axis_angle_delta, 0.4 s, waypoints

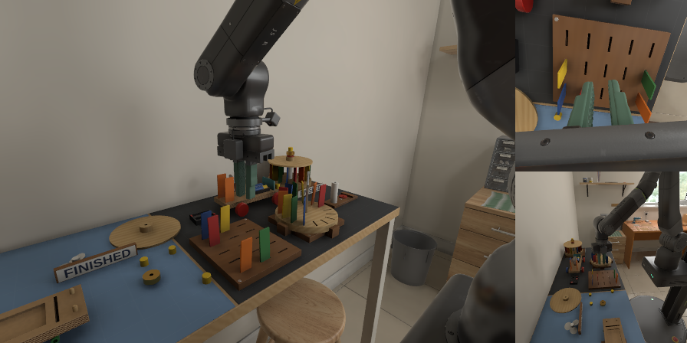R 504 41 928, 0 -1 -100, -97 -24 0, 16. Base. Camera 93 339 1117, 75 -60 -28, -63 -78 0

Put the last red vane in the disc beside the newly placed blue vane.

position: 2.4 6.5 -1.9; rotation: 0.01 0.00 -1.00 12.5; gripper: 1.9
base: 0.0 0.0 0.0
